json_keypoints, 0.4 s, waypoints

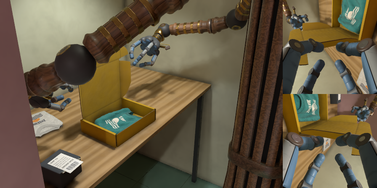R 686 -84 259, -11 91 -39, 68 36 64, 43, tips 0 -31 179, 31 0 179, 0 31 179, -31 0 178. L 616 417 257, 11 -91 -39, -74 19 -65, 43, tips 0 32 179, 31 0 179, 0 -31 178, -31 0 179. Base. Camera -461 1039 829, 64 -64 -43, -71 -70 -1
{"right": {"points": [699.4, -193.3, 305.9, 664.3, -95.0, 238.8, 707.0, -72.4, 279.3], "thumb": [0.0, -31.4, 179.0], "index": [31.1, -0.4, 178.7], "middle": [0.0, 31.2, 178.6], "ring": [-30.8, 0.0, 178.5]}, "left": {"points": [603.2, 526.6, 304.4, 592.6, 423.0, 237.0, 639.3, 410.9, 277.8], "thumb": [0.0, 31.8, 179.1], "index": [31.1, -0.4, 178.7], "middle": [0.2, -31.0, 178.5], "ring": [-31.0, -0.3, 178.5]}, "base": [0.0, 0.0, 0.000]}

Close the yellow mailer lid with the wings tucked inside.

{"right": {"points": [716.7, -184.6, 321.4, 674.6, -89.4, 249.9, 732.5, -62.0, 295.7], "thumb": [0.0, -39.8, 178.9], "index": [39.7, -0.4, 178.7], "middle": [0.0, 39.8, 178.6], "ring": [-39.6, 0.0, 178.5]}, "left": {"points": [626.1, 525.1, 320.0, 607.8, 422.9, 248.0, 670.8, 409.8, 294.2], "thumb": [0.0, 40.2, 179.1], "index": [39.7, -0.4, 178.7], "middle": [0.2, -39.7, 178.5], "ring": [-39.6, -0.3, 178.6]}}
